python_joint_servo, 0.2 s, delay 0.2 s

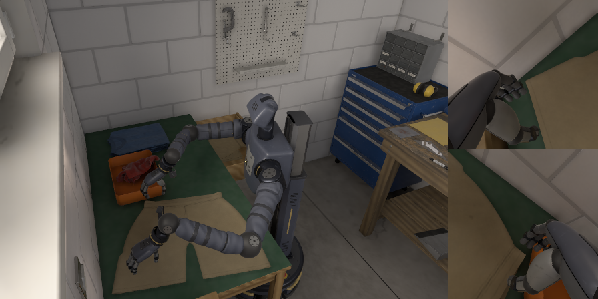R joints 86 7 -76 84 -129 87 -116, 597 69 260, 0 0 -100, 99 14 0, 60, tips 15 10 124, 21 84 126, 4 85 125, -12 85 122, -27 87 109. L joints 69 61 -44 79 62 -80 18, 625 470 287, -1 0 -100, -99 -14 1, 60, tips 15 -10 124, 21 -84 126, 4 -84 125, -12 -85 122, -28 -87 109. Torso joints 540. Base. Camera 458 1252 1333, -13 -81 -58, -99 16 1
right.servo_j([1.505, 0.129, -1.330, 1.459, -2.249, 1.521, -2.029])
right.gripper.move(0.060)
right.move_thumb(0.015, 0.010, 0.124)
right.move_index(0.021, 0.084, 0.126)
right.move_middle(0.004, 0.085, 0.125)
right.move_ring(-0.012, 0.085, 0.122)
right.move_little(-0.027, 0.087, 0.109)
left.servo_j([1.206, 1.057, -0.763, 1.385, 1.083, -1.394, 0.306])
left.gripper.move(0.060)
left.move_thumb(0.015, -0.010, 0.124)
left.move_index(0.021, -0.084, 0.126)
left.move_middle(0.004, -0.084, 0.125)
left.move_ring(-0.012, -0.085, 0.122)
left.move_little(-0.028, -0.087, 0.109)
torso.move(0.540)
base.move(0.000, 0.000, 0.000)

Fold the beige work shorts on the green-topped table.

right.servo_j([1.488, 0.077, -1.359, 1.339, -2.288, 1.479, -2.006])
right.gripper.move(0.059)
right.move_thumb(0.015, 0.009, 0.124)
left.servo_j([1.252, 0.883, -0.787, 1.077, 1.047, -1.283, 0.115])
left.move_thumb(0.015, -0.009, 0.124)
left.move_middle(0.004, -0.083, 0.125)
left.move_little(-0.027, -0.086, 0.109)
